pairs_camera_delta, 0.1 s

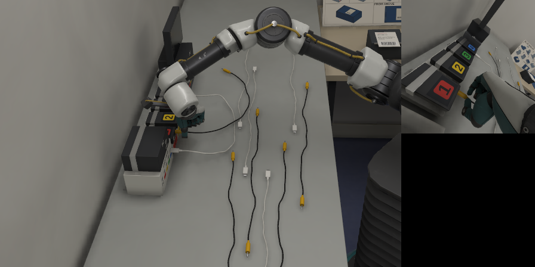R -42 -1 1513, 4 78 63, 13 -62 77, 1, tips 17 35 105, 18 58 107, 7 43 71, -10 41 63, -21 39 57. Base. Camera 1815, -8 -78 -62

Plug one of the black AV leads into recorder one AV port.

position x=+2 y=-1 z=-1 grip=+7 thumb thumb_x=+1 thumb_y=-4 thumb_z=+1 index index_x=+0 index_y=+5 index_z=+0 middle middle_x=+0 middle_y=+0 middle_z=+2 ring ring_x=+0 ring_y=+0 ring_z=+1 little little_x=+1 little_y=+0 little_z=+2 | base forward=+0 left=+0 turn_left=+0.0
